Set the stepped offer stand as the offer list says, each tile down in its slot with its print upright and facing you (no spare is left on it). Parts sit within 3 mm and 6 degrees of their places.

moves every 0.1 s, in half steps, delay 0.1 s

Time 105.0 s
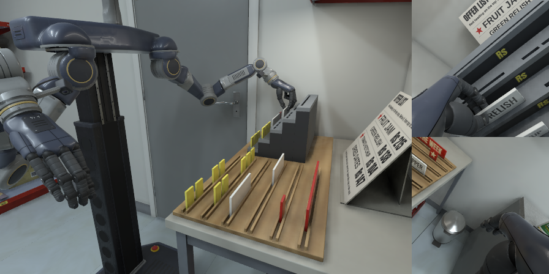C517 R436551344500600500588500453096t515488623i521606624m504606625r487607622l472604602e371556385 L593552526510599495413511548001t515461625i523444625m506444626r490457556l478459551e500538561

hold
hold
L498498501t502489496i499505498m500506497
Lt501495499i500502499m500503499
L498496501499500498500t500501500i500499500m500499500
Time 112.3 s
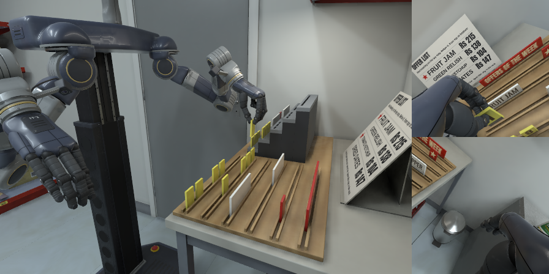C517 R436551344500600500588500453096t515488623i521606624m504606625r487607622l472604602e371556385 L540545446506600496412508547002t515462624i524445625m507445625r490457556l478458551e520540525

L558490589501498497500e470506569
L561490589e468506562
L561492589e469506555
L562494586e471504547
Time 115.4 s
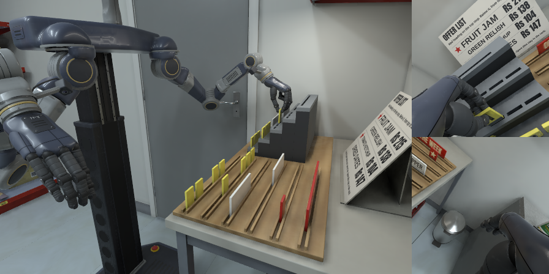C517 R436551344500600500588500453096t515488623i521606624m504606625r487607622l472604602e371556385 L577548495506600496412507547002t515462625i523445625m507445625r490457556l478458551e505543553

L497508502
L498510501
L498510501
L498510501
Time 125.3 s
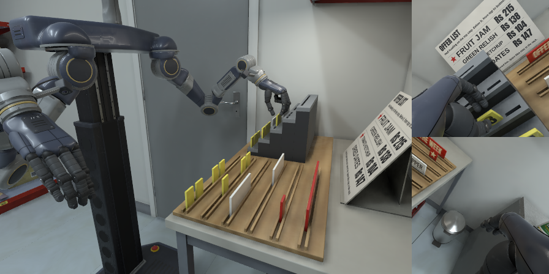C517 R436551344500600500588500453096t515488623i521606624m504606625r487607622l472604602e371556385 L571547485512599495413513548020t515471625i524436626m506435626r490460560l478460554e504548548

L444514438r500500502l501501504e511506479
L436528429501500502500r500500502l500500502e504518469
L433534424499500503500r500500502e504522462
L433534424499500503500r500500502e505520459
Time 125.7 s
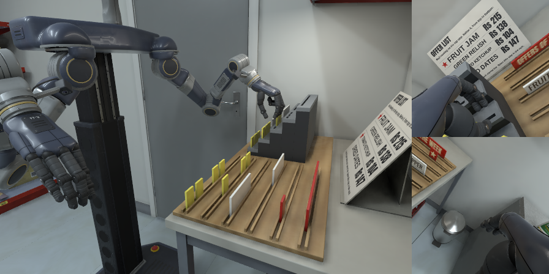C517 R436551344500600500588500453096t515488623i521606624m504606625r487607622l472604602e371556385 L560549472511599496413512548021t515471625i524436626m506435626r490460564l479461559e506549544

L433536427e504518457
L433536427499500503500
L434536426500500504500
L436538429
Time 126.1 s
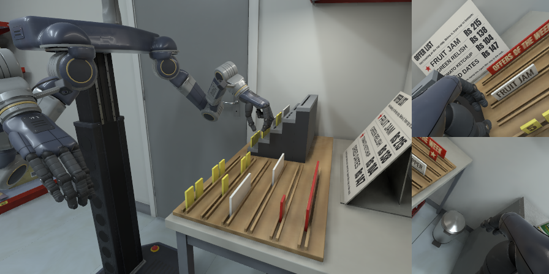C517 R436551344500600500588500453096t515488623i521606624m504606625r487607622l472604602e371556385 L545557455509599495413511548021t515471625i524436626m506435626r490460566l478461559e506554534

L441542436501500502500e502512454
L448546443499500503500e497512462
L468542464499500503500
L483536485
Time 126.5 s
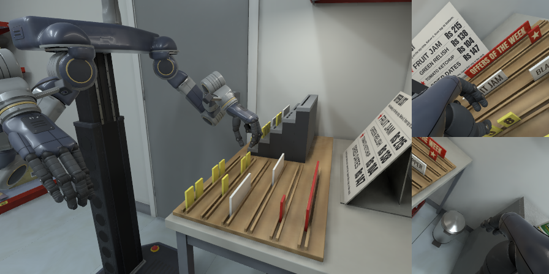C517 R436551344500600500588500453096t515488623i521606624m504606625r487607622l472604602e371556385 L532567440507600496412508548021t515471625i524436626m506435626r490460566l478461559e507557524

L493520497
hold
hold
hold
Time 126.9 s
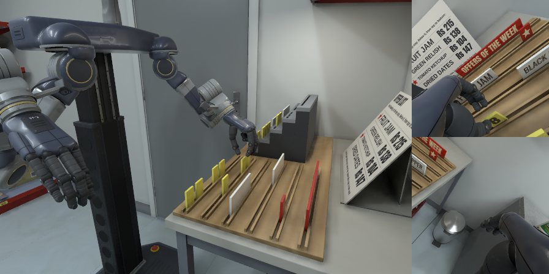C517 R436551344500600500588500453096t515488623i521606624m504606625r487607622l472604602e371556385 L530572438507600496412508548021t515471625i524436626m506435626r490460566l478461559e504559523

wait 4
L501514502501500502500t500494500i500506500m500506500
L503530501
L503530501t500494500i500506500m500506500
L499520503t500495500i500506500m500506500
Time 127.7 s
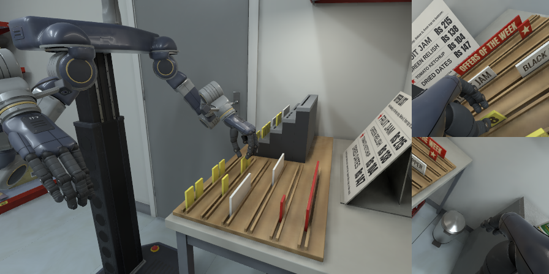C517 R436551344500600500588500453096t515488623i521606624m504606625r487607622l472604602e371556385 L531575438506600497412507548012t515467625i524440626m506439626r490460566l478461559e503560523

L499510503t500495500i500506500m500506500
Lt500495500i500507500m500506500
Lt500497499i499502499m500502499
Lt500492497i498504498m499502498r500500499l500500499
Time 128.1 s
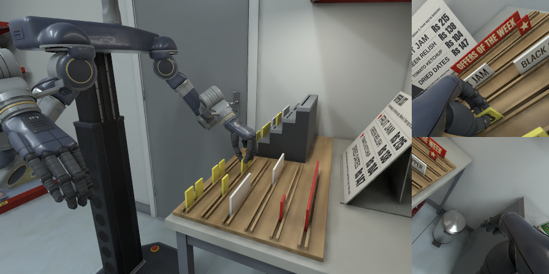C517 R436551344500600500588500453096t515488623i521606624m504606625r487607622l472604602e371556385 L531578438506600497412507548003t515463625i525445627m507445626r490460566l478461559e501561524

Lt501488495i498505497m499504497r500500497l501500497
Lt502486495i499503497
L499496503r500500497l501499497
L499476503i499505497r500500497
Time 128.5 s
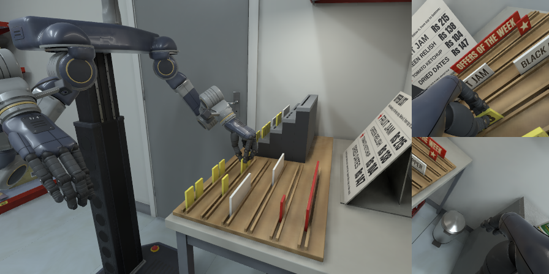C517 R436551344500600500588500453096t515488623i521606624m504606625r487607622l472604602e371556385 L531578438506600497412507548002t515463624i523447627m506446625r490460563l479461557e501561524

L499450503t501489496r500500497l500500498e529478489
L502426506499500498500m500505498r500500497l500500498e541468483
L506412513e548462482
L519416530r500499498l500499498e540462496
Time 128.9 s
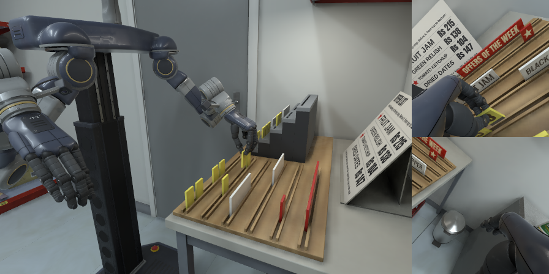C517 R436551344500600500588500453096t515488623i521606624m504606625r487607622l472604602e371556385 L531568438506600496412507547002t515462624i524445626m506445626r491460560l479460554e507557522

L535426549e530466517
L551440565500498500500e517474534
L559450574r499499499l500499499e507480545
L562460576e499484548
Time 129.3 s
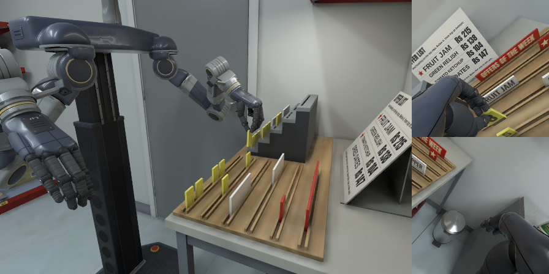C517 R436551344500600500588500453096t515488623i521606624m504606625r487607622l472604602e371556385 L539552448507600496412508547002t515462624i524446626m506445626r491459558l479459552e513550525

L564466575e497486547
L567472573500498500500t501490497m499506497r500499499l500500499e494486544
L569478572e492488540
L567490564e491492534
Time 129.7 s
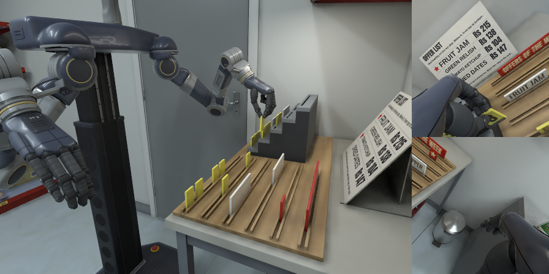C517 R436551344500600500588500453096t515488623i521606624m504606625r487607622l472604602e371556385 L553544464506600496412508546002t515462624i524446626m506445626r490458557l478458551e513546535

L560500554499498498500e488498526
L542512537e486506516
L523522521
L508516509
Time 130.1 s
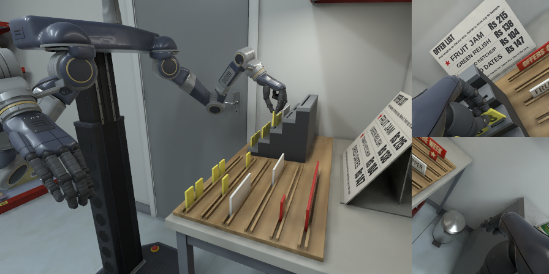C517 R436551344500600500588500453096t515488623i521606624m504606625r487607622l472604602e371556385 L566544475507600496411508546002t515462624i524446626m506445625r490458556l478458551e510546541

hold
hold
hold
hold
hold
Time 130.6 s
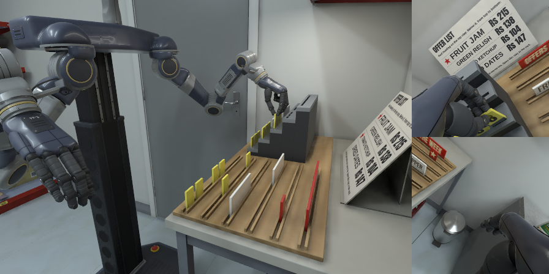C517 R436551344500600500588500453096t515488623i521606624m504606625r487607622l472604602e371556385 L567546476507600496411508545002t515462624i524446626m506445625r490458556l478458551e509547541

L496500500
hold
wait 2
L499494503
L498490504
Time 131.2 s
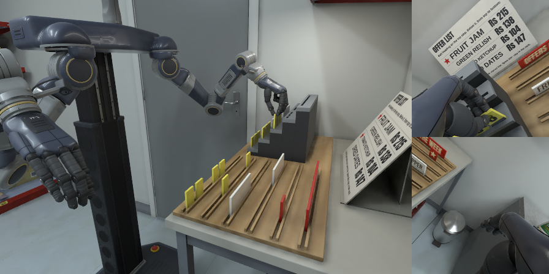C517 R436551344500600500588500453096t515488623i521606624m504606625r487607622l472604602e371556385 L567546476507600496411508545002t515462624i524446626m506445625r490458556l478458551e509547541

L498490504
L497492502
L498494501
L498494501
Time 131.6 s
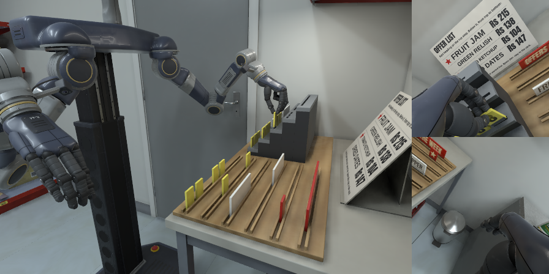C517 R436551344500600500588500453096t515488623i521606624m504606625r487607622l472604602e371556385 L567545477507600496411508545002t515462624i524446626m506445625r490458556l478458551e510546542

hold
hold
hold
L499502498505500497500
L498506497508500495500
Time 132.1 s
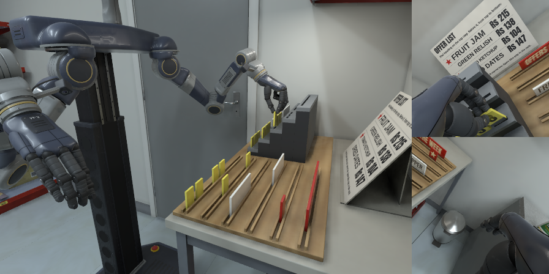C517 R436551344500600500588500453096t515488623i521606624m504606625r487607622l472604602e371556385 L567544477507600496411508545002t515462624i524446626m506445625r490458556l478458551e510546541

L498506497508500497500
L497504499
hold
hold
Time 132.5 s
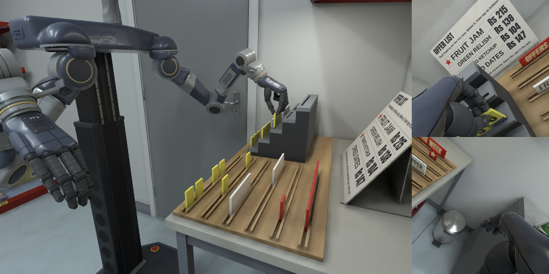C517 R436551344500600500588500453096t515488623i521606624m504606625r487607622l472604602e371556385 L567545476509600501411507546002t515462624i524446626m506445625r490458556l478458551e511546541

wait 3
L498500501
L498504501
L498506501
L498508501
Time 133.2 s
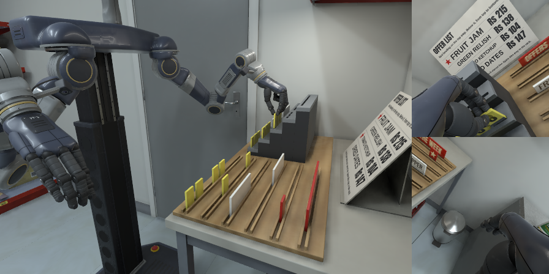C517 R436551344500600500588500453096t515488623i521606624m504606625r487607622l472604602e371556385 L567546476509600501411507546002t515462624i524446626m506445625r490458556l478458551e510546541

L498508501
L498510501
L497510502
L498510504
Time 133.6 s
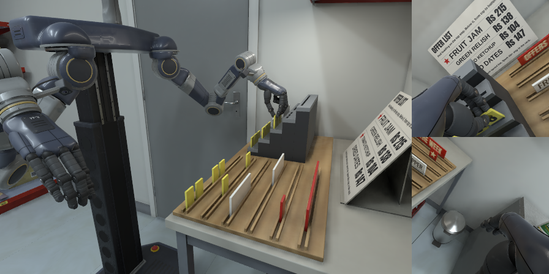C517 R436551344500600500588500453096t515488623i521606624m504606625r487607622l472604602e371556385 L567548476509600501411507546002t515462624i524446626m506445625r490458556l478458551e509547541

L499506503
hold
L498500501
Lt500490497i498507497m500505498r500499499
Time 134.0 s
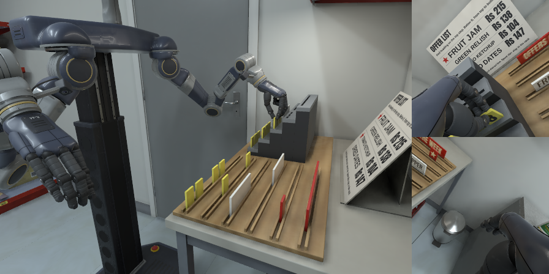C517 R436551344500600500588500453096t515488623i521606624m504606625r487607622l472604602e371556385 L567550476509600501411507546002t515462624i524446626m506445625r490458556l478458551e508548541

hold
Lt500495499i499503499m500502499
L498498501t501500500i501500500m499500500r500501501
L498498501499500498500t500501500i501498500m500498500
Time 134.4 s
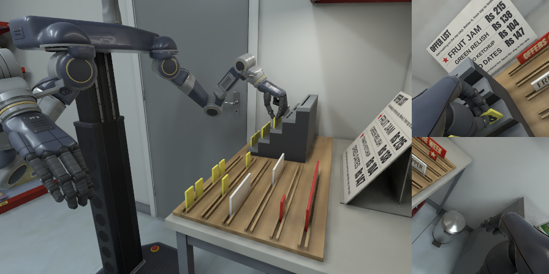C517 R436551344500600500588500453096t515488623i521606624m504606625r487607622l472604602e371556385 L567550476509600501411507546002t514463624i523446626m506445626r490457556l478458551e508548541

L498496501498500497500t500502500i500497500m500497500
L497496502497500495500t500503500i500496500m500496500
L495496503496500493500t500508500i500491500m500492500r500501502l500501501
L496486500498500494500t500506500r500501504l501502505
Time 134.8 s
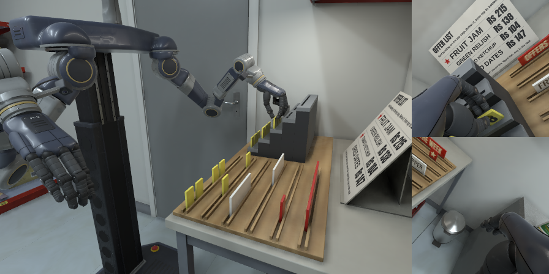C517 R436551344500600500588500453096t515488623i521606624m504606625r487607622l472604602e371556385 L567549476512599499412511546010t514466625i524442626m505441626r490458557l478458551e507549541

L497468495500500496500i500495500l500501504
L493466474m501499500r500501506l501502504e531472490
L486480445498502501500l500501504e538474474
L480498420499502503500r500500504l501501504e538482455
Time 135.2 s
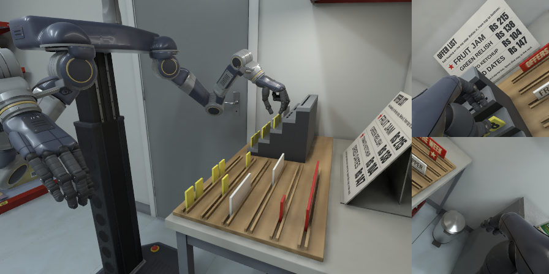C517 R436551344500600500588500453096t515488623i521606624m504606625r487607622l472604602e371556385 L566544472514599498412513546021t514471624i524435626m506435626r490460563l479461556e510547540

L478512405499500503500l500500502e532490442
L475520397l500500501e527492434
L474524396498500501500r500500501e523492431
L474524396
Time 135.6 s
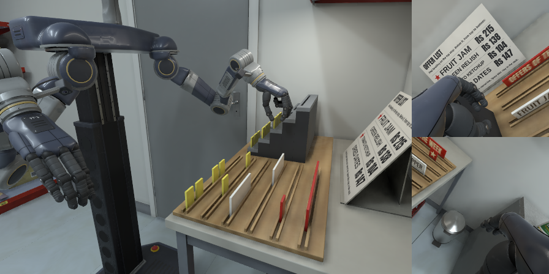C517 R436551344500600500588500453096t515488623i521606624m504606625r487607622l472604602e371556385 L561547450512599498412512546021t515471625i524435626m507435626r490460565l478461559e517544528

L477524396498502501500
L475524397499502503500
L475524397e510484423
L475524397498500501500e506482423
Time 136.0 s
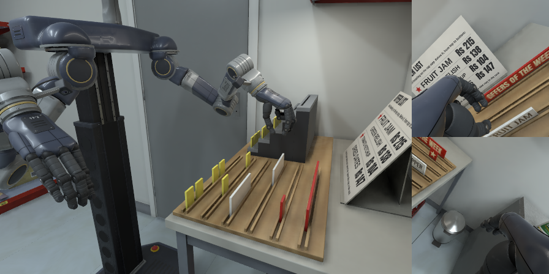C517 R436551344500600500588500453096t515488623i521606624m504606625r487607622l472604602e371556385 L556553427510599498412510547021t515471625i524435626m507435626r490460566l478461559e520542512

L475524397e499482420
L475522397498500501500e493482417
L476522399e487480416
L478524398498502501500e481476417
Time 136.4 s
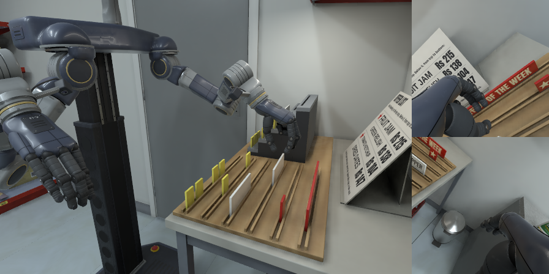C517 R436551344500600500588500453096t515488623i521606624m504606625r487607622l472604602e371556385 L551558403509600498412509547021t515471625i524435626m507435626r490460566l478461559e521538494

L478526398497502502500e474476417
L478528405e468478419
L481532413e464476424
L486536433498500501500
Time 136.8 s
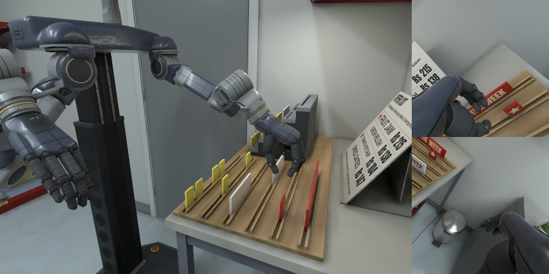C517 R436551344500600500588500453096t515488623i521606624m504606625r487607622l472604602e371556385 L546565381507600497412508547021t515471625i524435626m507435626r490460566l478461559e515532475

L493536462
L496528486497500502500
hold
hold
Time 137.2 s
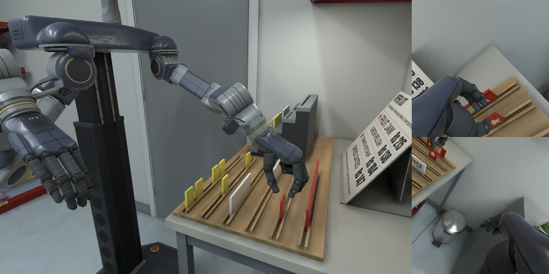C517 R436551344500600500588500453096t515488623i521606624m504606625r487607622l472604602e371556385 L544572373506600497412507547021t515471625i524435626m507435626r490460566l478461559e509530466

hold
hold
hold
hold
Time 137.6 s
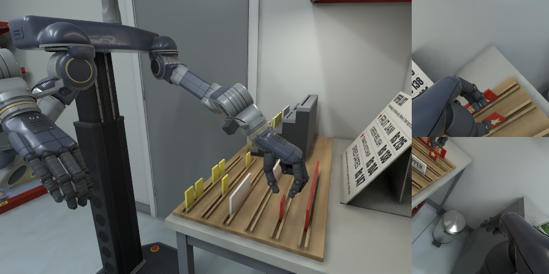C517 R436551344500600500588500453096t515488623i521606624m504606625r487607622l472604602e371556385 L544572373506600496412507547021t515471625i524435626m507435626r490460566l478461559e509530466

L500498504
hold
L500498504
hold
hold
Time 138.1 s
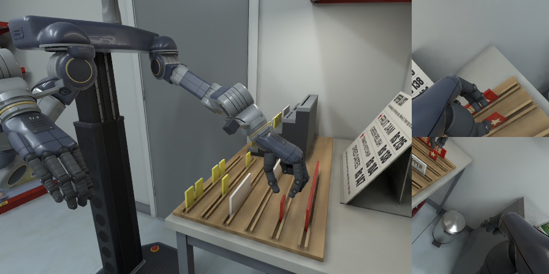C517 R436551344500600500588500453096t515488623i521606624m504606625r487607622l472604602e371556385 L544572373506600496412507547021t515471625i524435626m507435626r490460566l478461559e510531467

L499516503t500495500i500505500m500505500
L502530503502500499500i500506500m500506500
L499530503t500495500i500506500m500506500
L499520503t500495500i500506500m500506500
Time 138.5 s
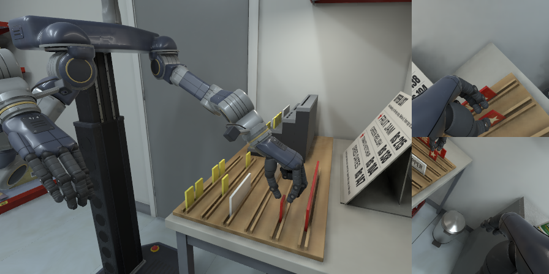C517 R436551344500600500588500453096t515488623i521606624m504606625r487607622l472604602e371556385 L545576373506600497412507547012t515467625i524440626m507440626r490460566l478461559e509532467

Lt500495500i500506500m500506500
L499502503t500495500i500507500m500506500
Lt500498499i499502499m500502499
Lt501493498i499503498m499503498r500500499
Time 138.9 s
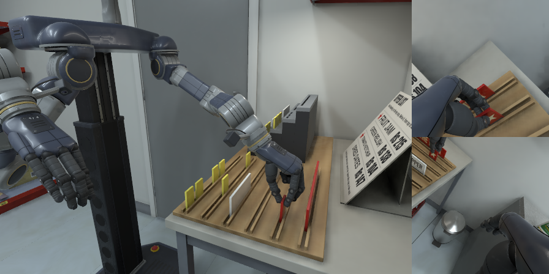C517 R436551344500600500588500453096t515488623i521606624m504606625r487607622l472604602e371556385 L545578373506600497412507547003t515464625i524446627m507446626r490460566l478461559e508533466

Lt502488496i499504498m499504497r500500497l501499498
Lt502487496i499505498m499505497
L498494504r500500497l501499497
L498470504i498507498m500507497r500500497
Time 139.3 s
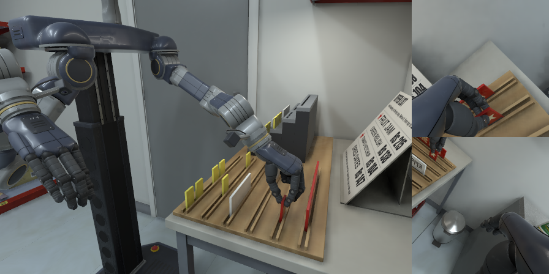C517 R436551344500600500588500453096t515488623i521606624m504606625r487607622l472604602e371556385 L545578373506600497412507547002t515462624i524446626m506446625r490460563l479460557e508533466

L500444504l500500498
L502422515498500501500r500500497l500500498
L506412532e530476521
L514422560500500500500t501488496r500500497l500499498
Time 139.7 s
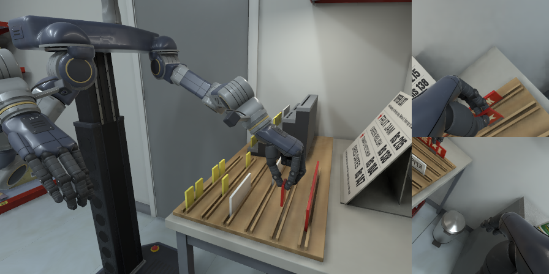C517 R436551344500600500588500453096t515488623i521606624m504606625r487607622l472604602e371556385 L545565375506600496412507547001t515463625i524446626m507446625r491460560l479460554e510530467

L520436584
L524452601r499499498l500499498
L525462607e533516579
L525468607e529514579
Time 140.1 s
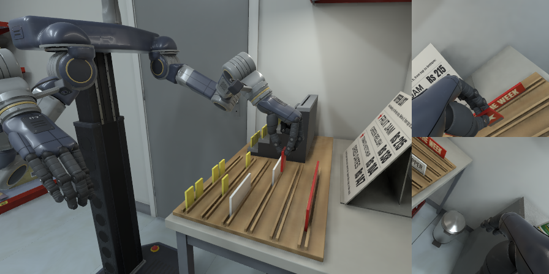C517 R436551344500600500588500453096t515488623i521606624m504606625r487607622l472604602e371556385 L550552393507600496412508547001t515463625i524446626m507446625r490459557l479459552e519531480

L524468605i499506498m499506498r500499499l500499499e520514577
L526466604e515510573
L527466606e511508574
L525466607m500506497r500498499e508508573
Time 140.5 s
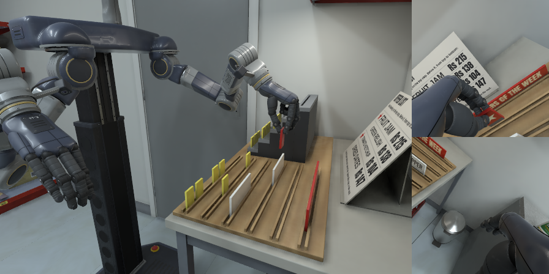C517 R436551344500600500588500453096t515488623i521606624m504606625r487607622l472604602e371556385 L555545416507600496412508547001t515463625i524446626m506446626r490458556l478458551e524534497

L525466607e504506571
L527468606e500504568
L528468605500498500500e496502569
L531472606e492502566
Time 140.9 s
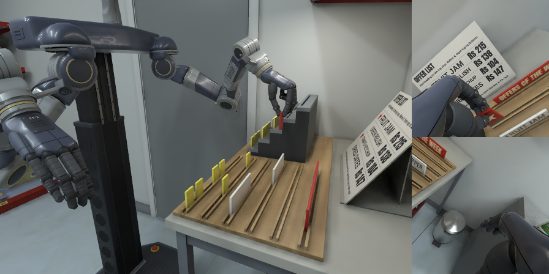C517 R436551344500600500588500453096t515488623i521606624m504606625r487607622l472604602e371556385 L561538439507600496412508547001t515463625i524446626m507446626r490457556l478458551e524535513

L536476605e490502563
L540482605e486502561
L543486603e484500557
L547488601e485498555
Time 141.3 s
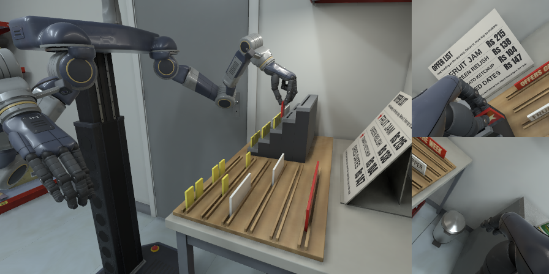C517 R436551344500600500588500453096t515488623i521606624m504606625r487607622l472604602e371556385 L570533462507600496412508547001t515463625i524446626m507446626r490457556l478458551e522536528

L549492599
L551494600
L553496599
L553496599502498499500
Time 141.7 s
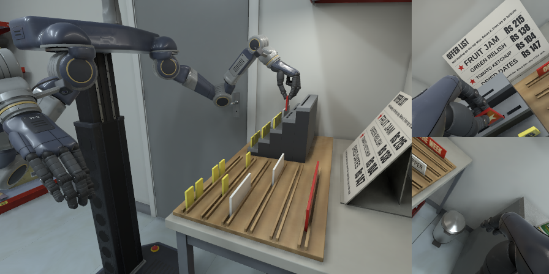C517 R436551344500600500588500453096t515488623i521606624m504606625r487607622l472604602e371556385 L581531483506600496412508547001t515463625i524446626m507446626r490457556l478458551e518536539

L555498598e491484534
L554498596e494480532
L555498598e497478525
L555498598e501474521
